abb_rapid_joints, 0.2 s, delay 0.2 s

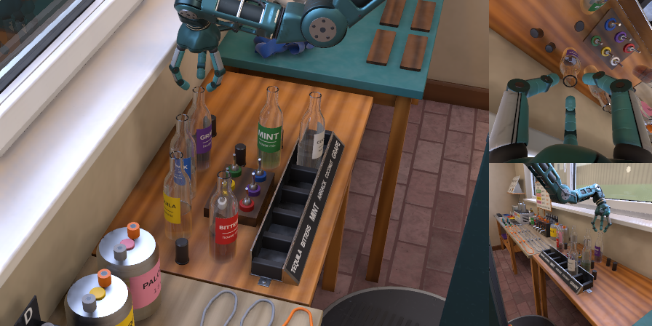R joints -18 35 66 -40 -96 -100, 570 86 239, 0 0 -100, -37 93 0, 44, tips 0 -30 152, 27 16 152, -26 15 153. Torso joints 802. Base. Camera -208 1405 1174, 36 -71 -60, -88 -46 3
MoveAbsJ [-18.0,34.8,66.0,-39.9,-95.6,-99.9], vmax, fine, tool0;
g_MoveTo 44.2;
Set_thumb [0.0,-29.9,152.0];
Set_index [26.9,15.6,152.0];
Set_middle [-26.2,15.1,152.7];
Set_torso [801.8];
Set_base [0.0,0.0,0.0];

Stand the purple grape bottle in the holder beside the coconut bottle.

MoveAbsJ [-17.8,33.0,69.2,-38.9,-92.1,-106.4], vmax, fine, tool0;
g_MoveTo 35.0;
Set_thumb [0.0,-25.9,153.0];
Set_index [23.9,13.6,153.0];
Set_middle [-21.2,12.1,152.7];
